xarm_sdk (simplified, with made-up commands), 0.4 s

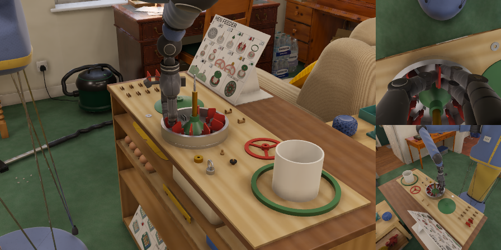R 564 -244 69, 3 8 -100, 28 95 9, 0, tips 0 -11 176, 15 11 177, -15 10 178. Base. Camera 66 -1439 706, 38 81 -46, 90 -43 -1
arm.set_servo_cartesian([564.0, -244.2, 68.6, 174.9, 0.3, 163.4])
arm.set_gripper_position(0)
arm.move_thumb(0.0, -11.0, 175.8)
arm.move_index(15.2, 10.9, 177.3)
arm.move_middle(-15.2, 9.9, 177.5)
base.move(0.0, 0.0, 0.0)

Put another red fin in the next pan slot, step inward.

arm.set_servo_cartesian([564.6, -243.5, 71.9, 174.9, 0.2, 163.3])
arm.set_gripper_position(23)
arm.move_thumb(0.0, -14.1, 175.8)
arm.move_index(15.2, 14.0, 177.4)
arm.move_middle(-15.2, 13.2, 177.5)
base.move(0.1, 0.0, 0.0)
